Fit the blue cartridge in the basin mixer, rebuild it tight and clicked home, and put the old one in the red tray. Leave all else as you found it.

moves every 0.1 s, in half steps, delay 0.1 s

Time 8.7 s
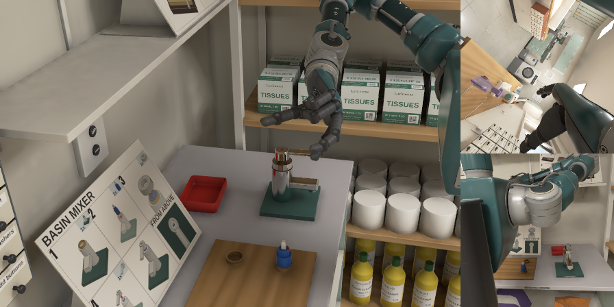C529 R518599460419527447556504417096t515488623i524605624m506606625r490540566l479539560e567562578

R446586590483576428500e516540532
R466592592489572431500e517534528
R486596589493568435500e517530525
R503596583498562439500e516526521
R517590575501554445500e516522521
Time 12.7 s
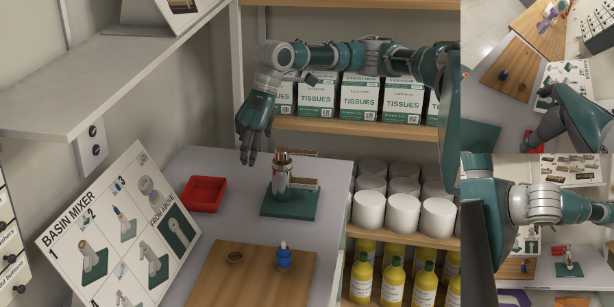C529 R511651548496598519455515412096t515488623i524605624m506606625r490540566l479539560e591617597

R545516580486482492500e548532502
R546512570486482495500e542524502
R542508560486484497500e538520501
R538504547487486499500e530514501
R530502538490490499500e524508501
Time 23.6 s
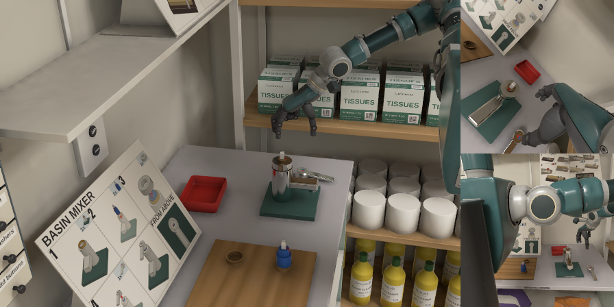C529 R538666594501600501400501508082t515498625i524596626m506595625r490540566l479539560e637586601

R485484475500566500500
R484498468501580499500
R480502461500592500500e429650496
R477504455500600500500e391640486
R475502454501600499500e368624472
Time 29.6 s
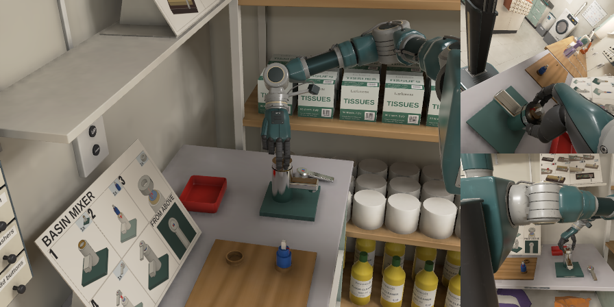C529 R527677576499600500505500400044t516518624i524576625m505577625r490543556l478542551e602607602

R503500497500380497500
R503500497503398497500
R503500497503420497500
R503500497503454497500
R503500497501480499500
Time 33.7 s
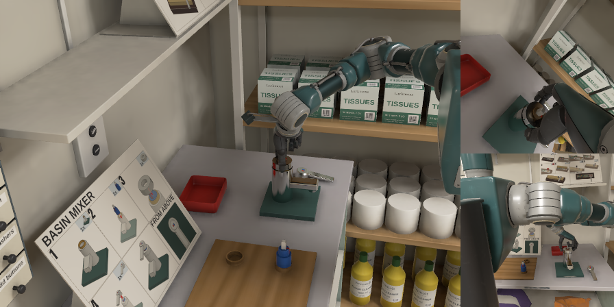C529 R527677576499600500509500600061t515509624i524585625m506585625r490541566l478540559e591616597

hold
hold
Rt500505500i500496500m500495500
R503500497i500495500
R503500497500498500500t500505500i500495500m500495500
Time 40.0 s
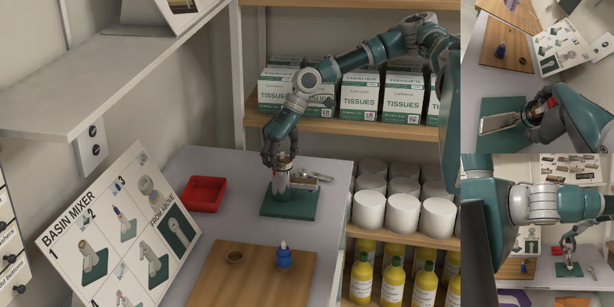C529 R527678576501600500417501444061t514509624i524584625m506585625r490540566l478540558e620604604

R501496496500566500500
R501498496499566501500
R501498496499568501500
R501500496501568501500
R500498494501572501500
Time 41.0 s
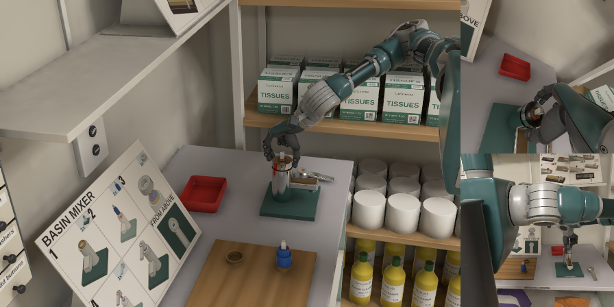C529 R528677576500600499429501570061t514509624i524584625m506585625r490540566l479540559e615608603

R500500497501620499500
R503500494501604499500e412536473
R504500496501580496500
R503498497500546497500
R504500496500520497500
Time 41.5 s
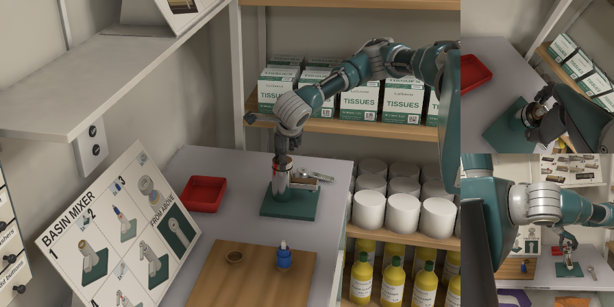C529 R527677576500600500506500600061t514509624i524584625m506585625r490540566l479540559e593617598

hold
hold
hold
R500500497500498500500t501505500i500495500m501495500
hold
R501498499500496500500i500495500m500495500
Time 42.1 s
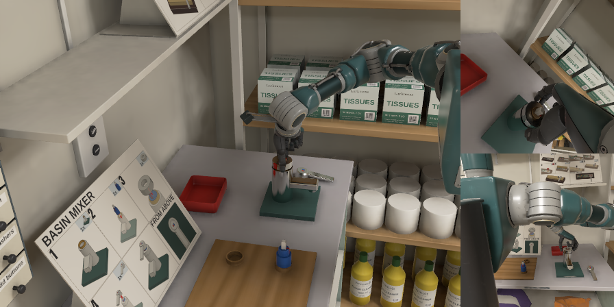C529 R527677576500600500510500599059t515510624i524583625m506584625r490540566l479540559e591618597

Rt500504500i500495500m500495500
R501498499500496500500t500504500i500495500m500495500
R501500496500494500500t500504500i500501500m500495500
R501498496500478500500i500498500m500498500
R501498496500456500500t501514498i499493499m500494498r500500498l500500498
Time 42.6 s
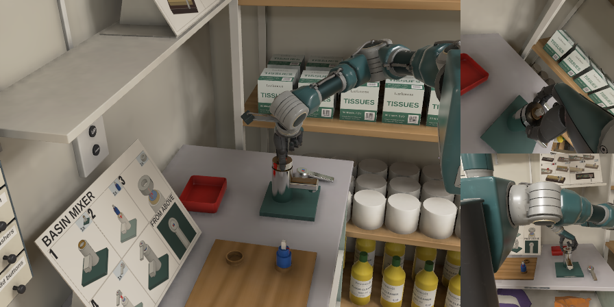C529 R527677576500600500507500600049t515515625i524578626m506578626r490540566l479540559e592618597

R501498499500424500500t501523496i499486498m500489497r500500497
R501498499500398500500t501525494i499486497m500488496l500500497e590460528
R501498499501382501500t502526494i499485497m500486496r500500497
R501498499501380501500r500500497l501501498
R501498499500386500500i499486498l501501498
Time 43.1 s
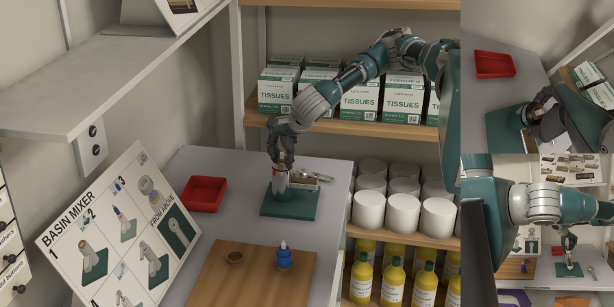C529 R527677576501600500443501582045t515517624i524577625m507577625r490540563l479540556e608611602

R501498499499394501500m499487497r500500497l500501498
R503498497499406501500
R504498499499420501500t501526494r500501497l500500498
R503500500500428500500
R503500500500432500500i499485497r500501498l500501498
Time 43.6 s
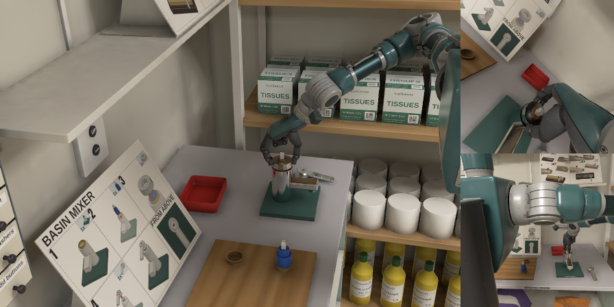C529 R527677576501600500400501509045t516517624i524578625m506577625r490540559l478541553e624604603

R503500500500434500500
R501500501499434499500
R501500501499434499500r499501499l500500499
R503500500499428499500e467504502
R503500500499418499500
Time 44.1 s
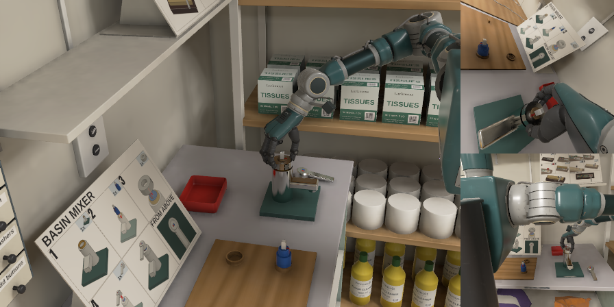C529 R527677576500600501412501452045t516517624i524577625m506577625r490541557l478542551e623603603

R501500499499408499500r500502499
R501500499499398499500
R501500499499388499500
R501502499500380497500e392522482
R501500499500378497500
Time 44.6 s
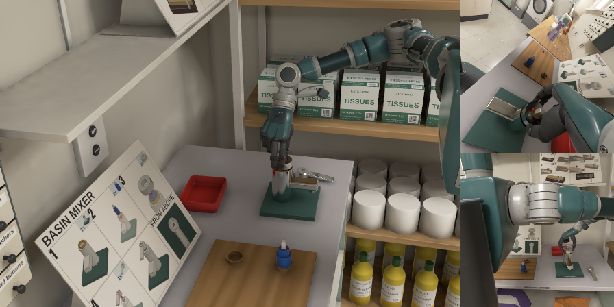C529 R527677576499600501474500403045t516517624i524578625m506577625r490543556l478542551e608608603

R501500499500378497500
R501500501500382497500e405504469
R500500500501398496500
R500500500503420497500
R500500500501454499500
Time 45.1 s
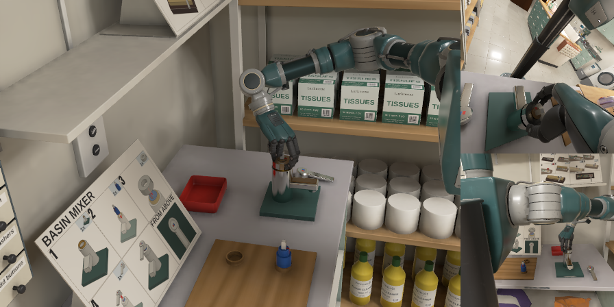C529 R527677576499600500567500426045t515517624i524578625m506577625r490543556l478542551e585609597

R500500500501480499500
hold
hold
R500498497500500500500
hold
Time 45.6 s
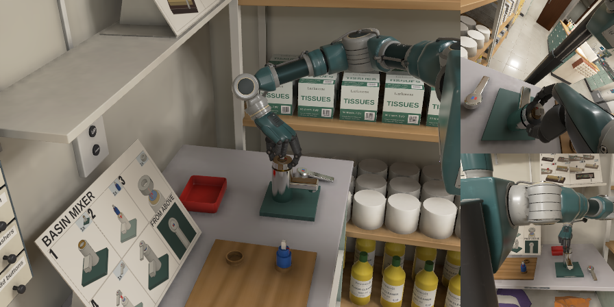C529 R527677576500600500581500442045t515517624i524578625m506577625r490543556l478542551e581610595

hold
hold
R501498496500500500500
hold
hold
hold
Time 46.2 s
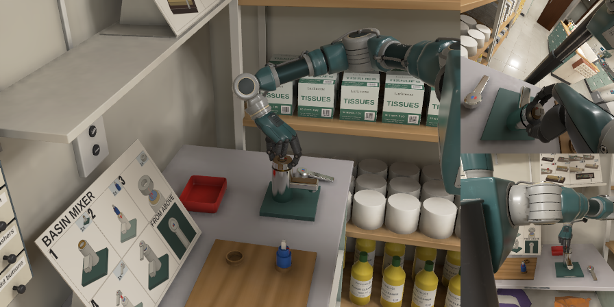C529 R527677576499600499582500443045t515517624i524578625m506577625r490543556l478542551e582610595

hold
R501500499501500499500t501513498i499492499m500493498
R500500500t500501500i499500500m500499500
R500500500501498499500t500499500i500501500m500501500
R500500500501502499500t500498500i500501500m500501500
R501502499501524499500t500498500i500501500m500502500
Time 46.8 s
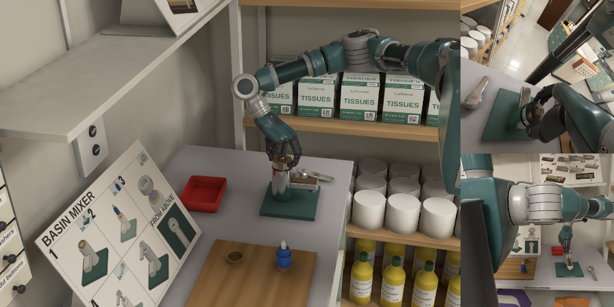C529 R527677576500600500582500443049t515516624i524580625m506579626r490543556l478542551e581610595

R501500499500552500500t500497500i500502500m500502500
R503500497501584501500t500493500i500506500m500506500r500498504l500499503
R504498499501606501500t500495500i500506500r500499503e573496529
R506498497500618500500i500503500m500503500r500498507l501498506
R503496497499620501500i500499500m500500499r500500504l501499504
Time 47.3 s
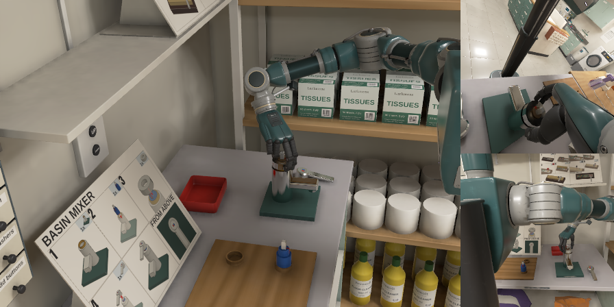C529 R527677577500600501534500406061t515510624i524586625m506585626r490542559l478541553e590610598

R504498496500622503500m500499500r500500504l500500503e604482522
R501498496500620503500r500500502l500500502
R501498496500612503500r500500502
R501498496501602501500
R503498497501592501500r500499501l501500501
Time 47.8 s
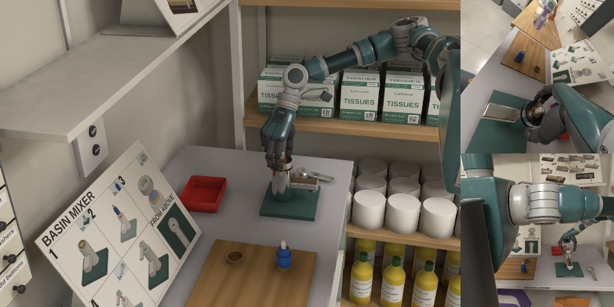C529 R527677576501600501438501421061t515509624i524584625m506585625r490541564l478540558e614606603

R501498496500580503500r500499501
R501498496500570503500
R501498493499566501500r500499501l500500501
R503498494499568501500
R501498496500568500500r500500501
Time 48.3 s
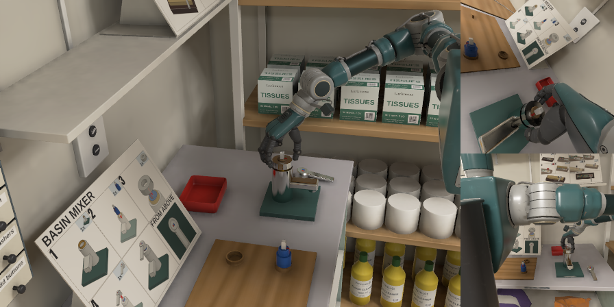C529 R527677576501600500403501475061t515509624i524584625m506585625r490540566l479539559e624603603

R501498496501568501500
R499500496500574500500
R499498496501588501500
R499498496501598501500
R499498496501608501500e421530496
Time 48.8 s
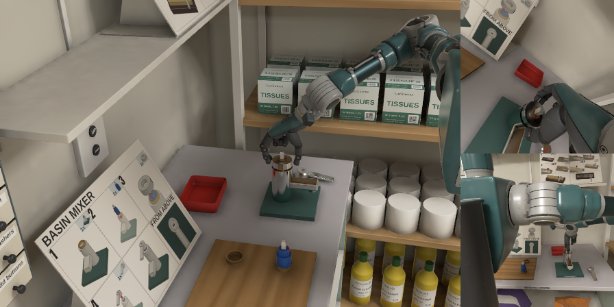C529 R528677576501600500409501541061t515509624i524584625m506585625r490540566l479539560e622605603

R500500497500616500500
R500498497500622500500
R503500497501620499500
R504500496501600499500e415532473
R504500496500576497500
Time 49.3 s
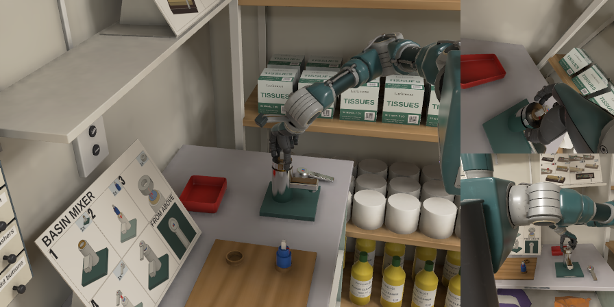C529 R527677576499600500483500599061t515509624i524584625m506585625r490540566l479539560e600615600

R503498497500544497500
hold
R503500497
hold
hold
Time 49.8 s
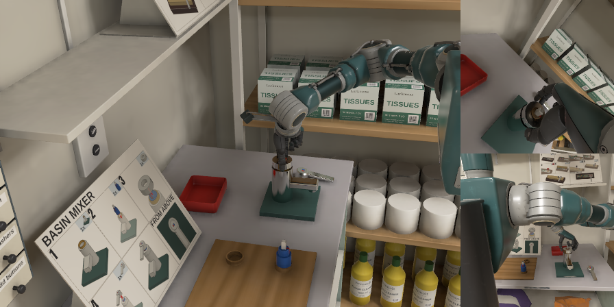C529 R527677576500600500510500600061t515509624i524584625m506585625r490540566l479539560e591618597

Rt500505500i500495500m500495500
R500498497500498500500
Rt500505500i500495500m500495500
R503498497500496500500t500504500i500495500m500495500
R503500497t500504500i500495500m500495500
R503500497500494500500t500504500i499500500m500500499
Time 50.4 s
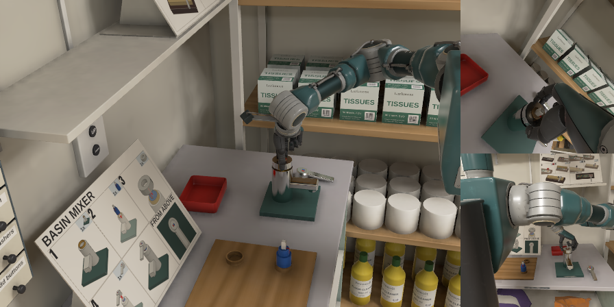C529 R527677576500600500508500600050t515514624i524579625m506580626r490540566l479539560e591618597

R501500496500478500500t500508499i499496499m500496498r500500499l500500499
R501498496500456500500t501518497i499491499m500491498r500500497l500500497
R501498499500424500500t502525495i499486498m500486497l501500497
R501498499501398501500t502524495r500500497
R501498499501382501500t502526494i499485497m500486496r500500497l501501498
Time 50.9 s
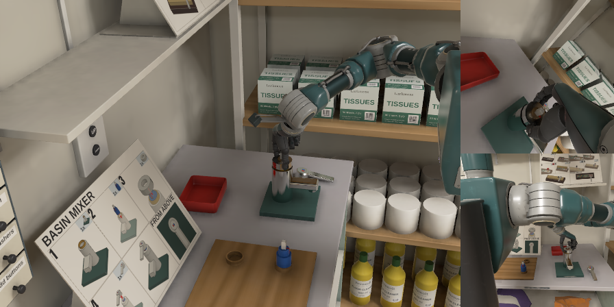C529 R527677576501600500479500598046t515517624i523577625m506578625r490540564l479540557e598615600

R501498499500380500500i499486498l501500498
R501498499500386500500r500500497l500500498
R501500499500394500500i499487498m500487497r500500497l500500498
R501500499500406500500
R501500499499420499500r500501497l500501498
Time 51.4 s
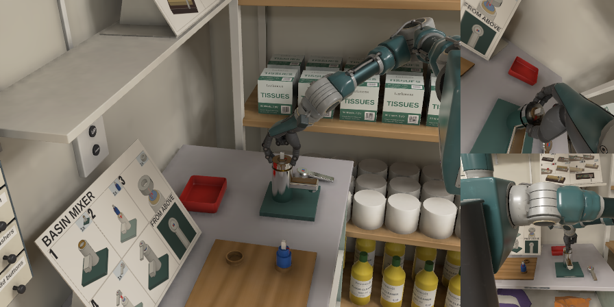C529 R527677576501600501407500537045t515517624i524577625m506577625r490540560l479540554e621606603

R501500499497428500500
R501500499499432499500
R501500499500434500500r500501499l500501498e496492501
R501500499500434500500
R501500499500432500500
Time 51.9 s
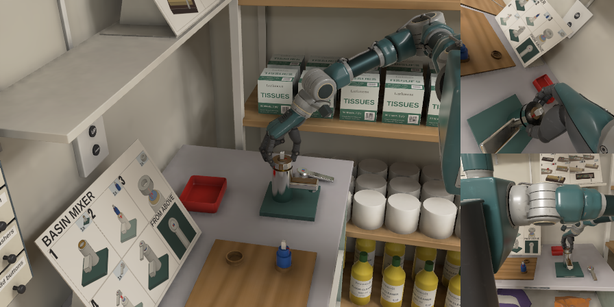C529 R527677576501600500403501474045t515517624i524576625m506577625r490541557l478541552e625603603

R501502499501426499500r499501499
R501502499501418499500
R503502497501408499500
R503502497500396497500e424516496
R503502497500386497500
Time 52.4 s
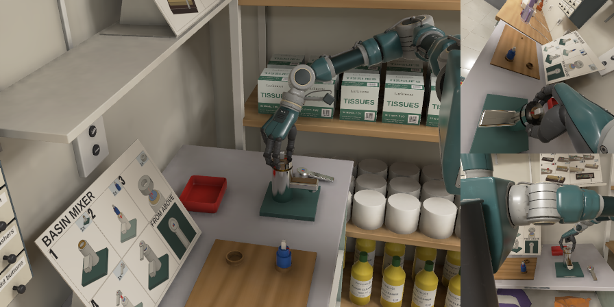C529 R527677576500600500440500420045t516517624i524577625m506577625r490542556l478542551e616606603

R503502497501378499500
R503502497501378499500
R501502499503378497500e395510471
R501502499503380497500
R503502500504396499500
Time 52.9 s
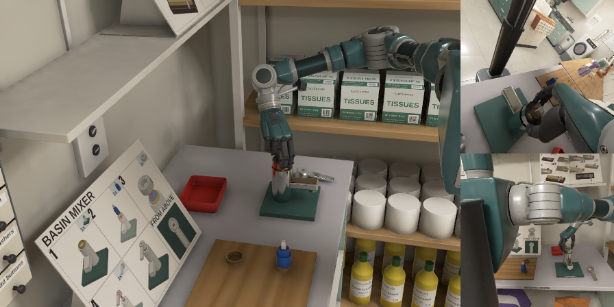C529 R527677576499600499535499406045t516517624i524577625m506577625r490542556l478542551e593610599

R503502500504418499500
R503502500504452499500
hold
R501502501503496500500
hold
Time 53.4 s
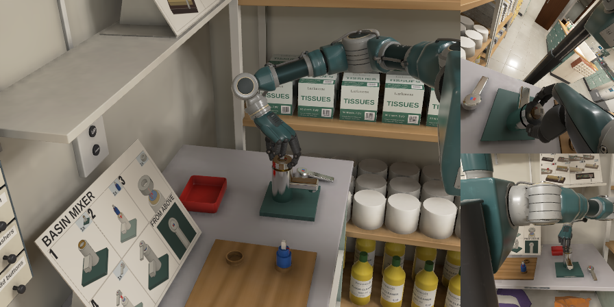C529 R527677576500600499581499441045t515517624i524577625m506577625r490542556l478542551e581610595

hold
R500498497500500500500
hold
hold
hold
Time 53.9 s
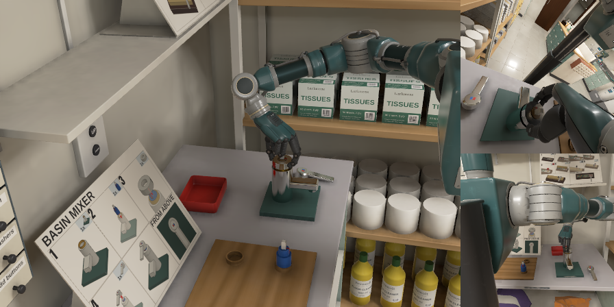C529 R527676576500600498581499441045t515517624i524577625m506577626r490542556l478542551e581610595

R501498496500500500500
hold
hold
hold
R501500499503498500500t500519496i498489498m500490497r500501500
R503502500504496501500t500507499i499496499m500497499r500501500
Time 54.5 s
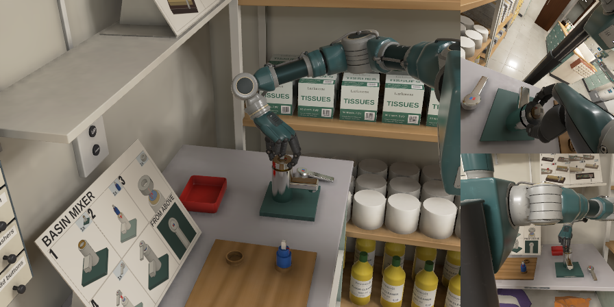C529 R527676576500600498581499441045t515517624i524577625m506577626r490542556l478542551e581610595

Rt500499500i500501500m500501500r500499500
R503502500503502500500t500499500m500501500r500499500
R501502501501524499500t500498500i500502500m500502500
R501502499500552500500t500498500i500502500m500502500
R503500500501584501500t500494500i500505500m500505500r500500501l500499501
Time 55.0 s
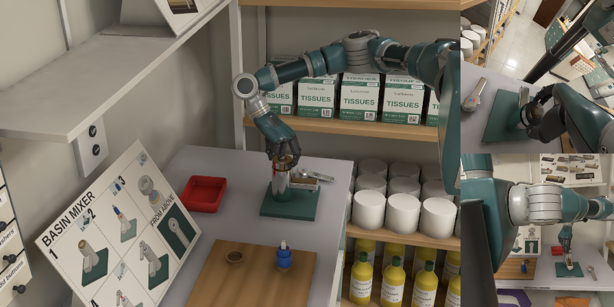C529 R527677576501600500576499435050t515515624i524580625m506580626r490542556l478542551e582611595

R504498499501606501500t500494500i500506500m500506500r500498503l501497503e575496529
R504498499501618501500t500496500i499505500m500504500r500499506l500499504
R504498496499622501500i499501500m501501500l500499503
R503498494500622503500r500500503l500500506e604484522
R503496497500620503500r500500502
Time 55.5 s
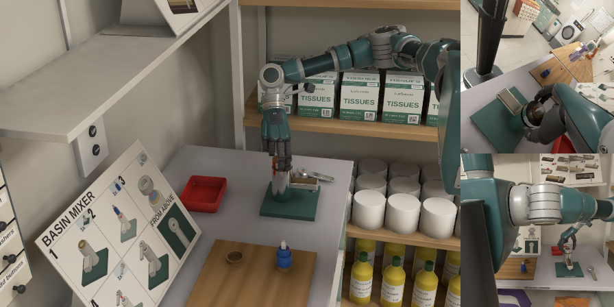C529 R527677576501600500492500400062t515509624i524586625m506585626r490541562l478540555e600610601

R503496497500612503500m500499500r500500502
R503498497500602503500r500500502
R501498496500592503500r500500502
R500498494500580503500r500500502
R500498494500570503500
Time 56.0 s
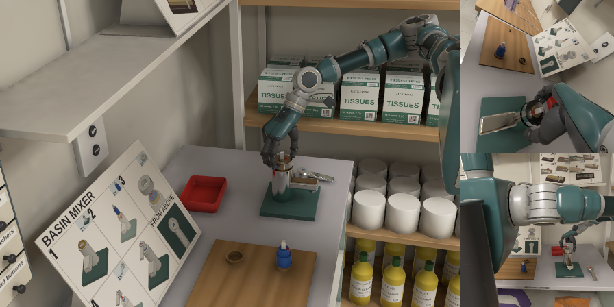C529 R527677576501600500417501444061t515509624i523585625m506584626r490540565l478539559e621605604

R501498496500566500500
R501500496500568500500
R501498496500568500500
R501498496499568501500
R501498496501574501500
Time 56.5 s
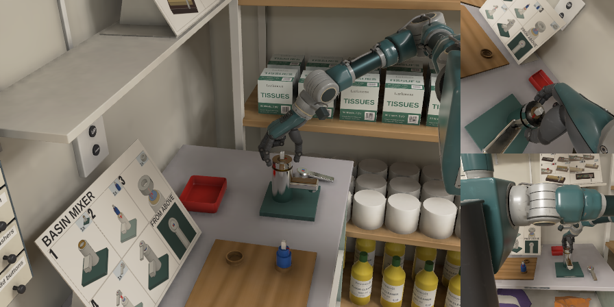C529 R528677576501600500400501499061t515509624i523585625m506584626r490540566l478539559e625604603

R499498496501588501500
R499498496501598501500e446522501
R499498496500608500500
R500498497500616500500
R501500496500622500500e394544481
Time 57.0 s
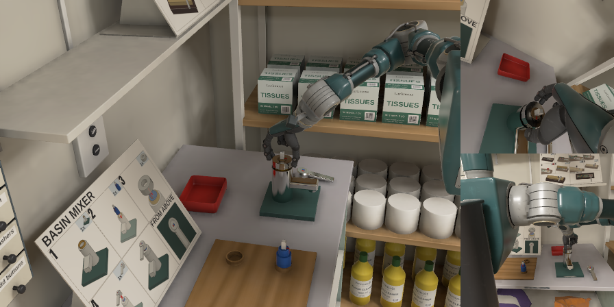C529 R527677576500600499430501571061t515509624i523585625m506584626r490540566l478539559e615609603

R501502496501618499500
R501500496503600497500
R504500496501576496500
R506498497500544497500
hold
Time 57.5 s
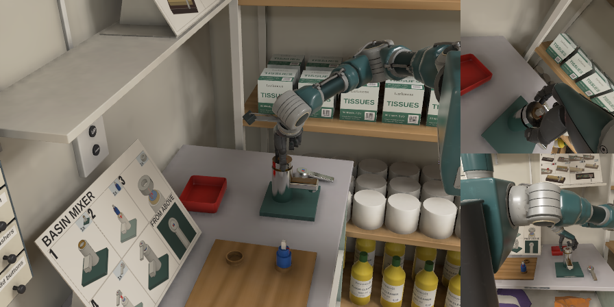C529 R527677576500600500506500600061t515509624i523585625m506584626r490540566l478539559e593619598

hold
hold
hold
R500500497t500505500i500495500m500495500
R500500497
R500500497500498500500t500505500i500495500m500495500
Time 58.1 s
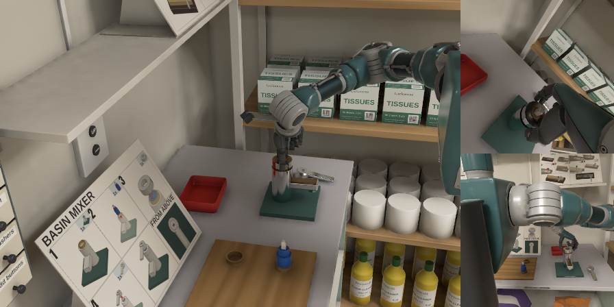C529 R527677576500600500509500600059t515510624i523584625m506584626r490540566l478539559e592619597

R501498496500496500500t500504500i500495500m500494500
Rt500504500i500495500m500499500
R501498496500494500500t500503500i500498500m500498499
R500500497500478500500t500513498i500494499m500493498r500500498l501500499e514486508
R500498497500456500500t501523496i499490499m500488497r500500497l501500497
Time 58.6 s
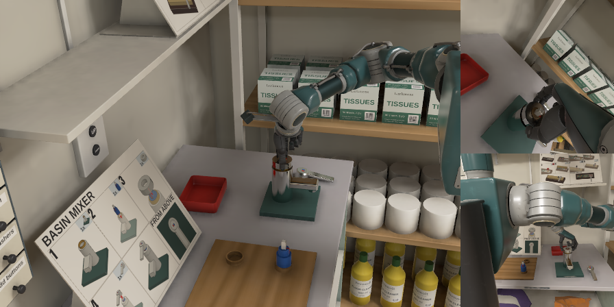C529 R527677576500600500507500600050t515514625i524579625m506579626r490540566l478539559e592619597

R501498499501424501500t502525495i499487498m500487497
R501498499500398500500t502526494i499486498m500486496r500500497
R503498500500382500500t503526494i499486498m499486497r500500497l501500498
R501498499500380500500l501501498
R501500499499386501500t502527494r500500497l500501498
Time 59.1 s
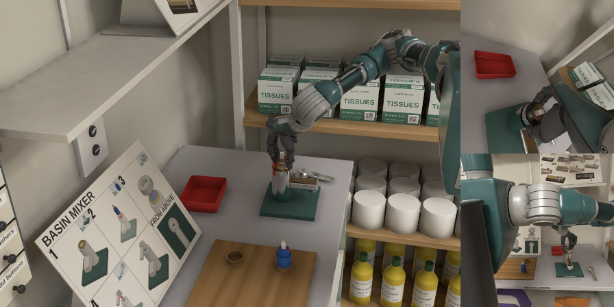C529 R527677576501600500443500582046t515516624i524577625m506577625r490540562l479540556e608612602

R501500499497394500500
R503500500497406500500r500501497l500500498
R503500500499420499500
R503502500500428500500m501488497r500501498l500501498
R501502501499432499500
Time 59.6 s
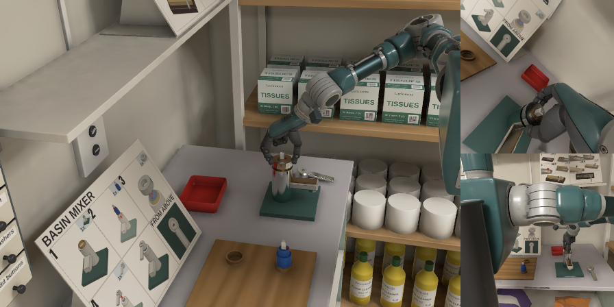C529 R527677576501600501400500509046t516516625i524576625m505576625r490541558l479540553e625605603

R501502501499432499500
R501502501499432499500t500527494r500501499l500501499e484496502
R500502500500432497500
R500502500500426497500
R500502500500416497500
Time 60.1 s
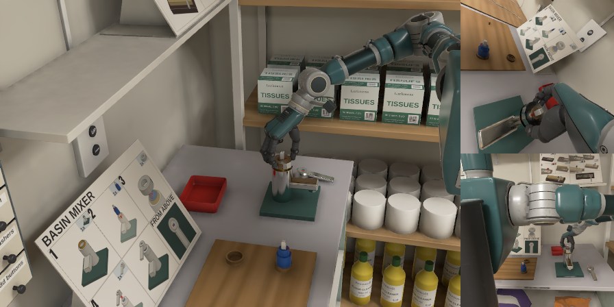C529 R527677576500600501412500452046t516516625i524576625m507576625r490542556l478542551e623603603

R501502499500408497500
R501502499500396497500e419524494
R501504499500386497500
R501504499500380497500e394518483
R501504499500380497500
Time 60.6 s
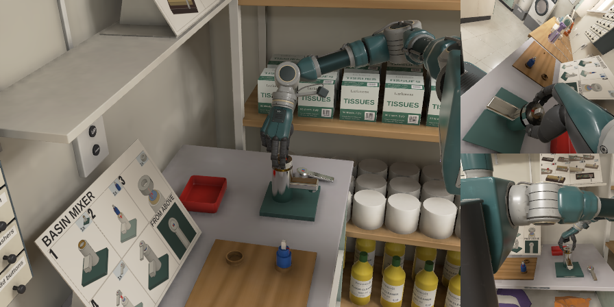C529 R527676576499600501476500403046t516516625i524577625m507577625r490542556l478542551e607608603

R500502500500378497500
R499502499501382496500
R500502497501400496500e423502470
R500502497503424497500
R501502499501456499500
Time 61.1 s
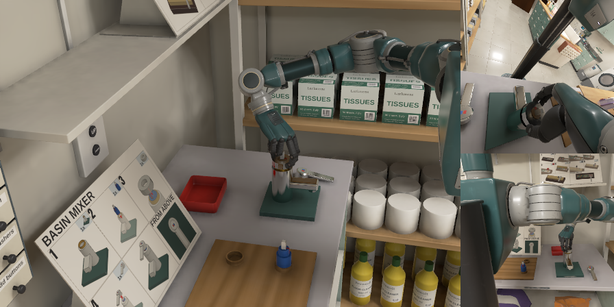C529 R527676576500600499568500427045t515517624i524577626m507577625r490542556l478542551e585611596

hold
R501502499501496499500
hold
hold
R500488497
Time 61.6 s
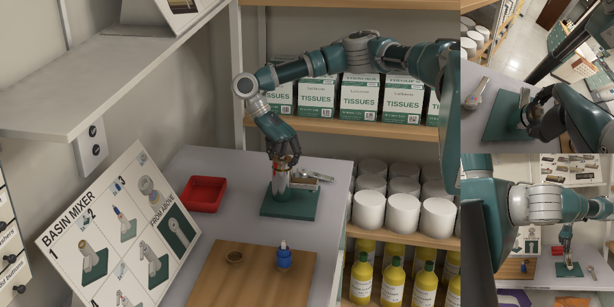C529 R527676576500600499581499442045t514517624i524577626m507577625r490542556l478542551e581611595

R500476497
R500464497
R501460496
R504460496t504526494r499501500
R503460494501504501500
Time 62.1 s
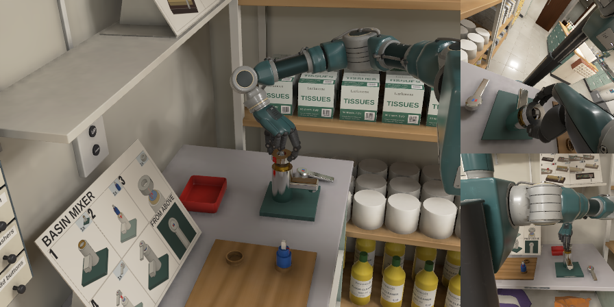C529 R527671577500600500581500442045t514517624i524577626m507577625r490542556l478542551e582609595

R505452483500518503500
R505446466499538504500e530478515
R512466442499570507500e556484523
R514490419499596510500e584492528
R518508406497612511500
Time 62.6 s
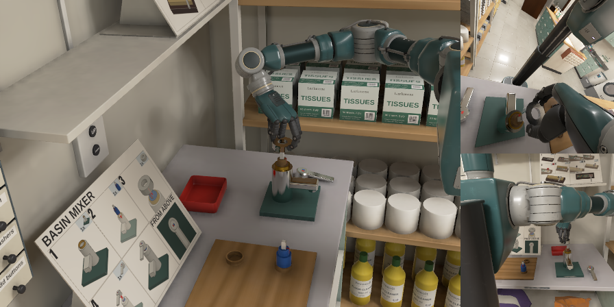C529 R527661571497600500564502423045t515517624i524577626m507577625r490543556l478542551e588604599

R518518404497614511500
R515550409497600506500
R513584415494584500500
R510610423491568494500
R509614433490558493500e499530496
